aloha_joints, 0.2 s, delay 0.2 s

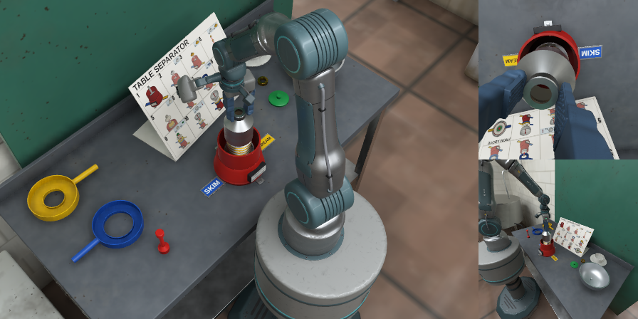R joints 29 9 128 0 42 9, 374 -186 267, 1 0 -100, 61 80 0, 39. Torso joints 223. Base. Camera -122 645 1442, 28 -49 -82, -87 -49 0
[0.498, 0.157, 2.236, 0.004, 0.735, 0.149, 0.43, 0.223, 0.000, 0.000, 0.000]

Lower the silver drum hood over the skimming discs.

[0.500, 0.239, 2.275, 0.003, 0.614, 0.149, 0.31, 0.223, 0.000, 0.000, 0.000]
